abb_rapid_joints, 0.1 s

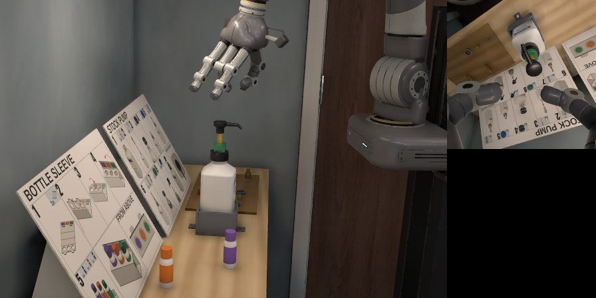R joints -28 -1 -11 115 -28 69 -45, 493 99 347, 16 -9 -98, 67 74 4, 46, tips 0 -36 157, 30 117 163, 0 34 160, -30 115 165. Torso joints 752. Camera 647 1449 575, -9 -96 -27, -100 9 3
MoveAbsJ [-28.4,-1.0,-10.6,115.4,-28.0,68.7,-44.8], vmax, fine, tool0;
g_MoveTo 46.4;
Set_thumb [0.0,-36.0,157.4];
Set_index [30.3,117.2,163.0];
Set_middle [0.0,33.7,159.8];
Set_ring [-30.3,114.7,165.1];
Set_torso [752.2];

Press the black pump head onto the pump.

MoveAbsJ [-28.6,-4.5,-10.1,116.2,-30.0,72.9,-45.5], vmax, fine, tool0;
g_MoveTo 46.6;
Set_thumb [0.0,-35.6,157.4];
Set_index [30.3,124.2,157.0];
Set_middle [0.0,34.8,159.5];
Set_ring [-30.3,123.7,157.1];
